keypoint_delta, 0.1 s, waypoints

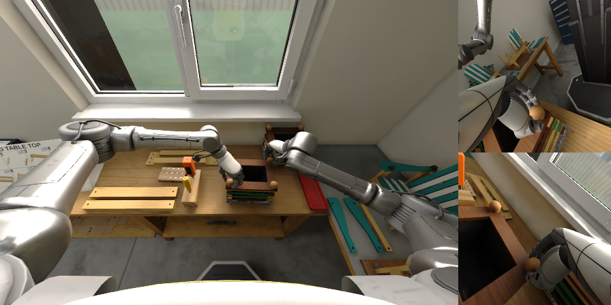R 205 597 471, 0 100 0, -42 0 91, 27, tips 15 29 134, 25 73 136, 6 72 135, -11 67 132. L 3 596 346, 0 100 0, -82 0 58, 27, tips 15 -29 134, 25 -73 135, 7 -71 135, -12 -67 131. Base. Head 0 49. Camera 787, 0 75 66, 100 0 0

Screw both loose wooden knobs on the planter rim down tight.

R500500500520500509481499490t500498500i500503500m500503500r500504500 L499500500488501482513501517t500502500i500497500m500497500r500496500 B500500500 E499500
